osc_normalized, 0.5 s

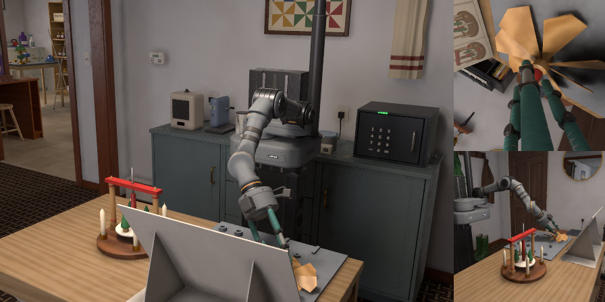R 633 361 67, 36 63 -69, -35 -59 -73, 44. Base. Camera 1651 778 675, -83 -48 -27, -51 86 2

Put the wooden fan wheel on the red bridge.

[-0.002, 0.001, -0.001, 0.001, 0.003, 0.002, 0.80, 0.000, 0.000, 0.000]
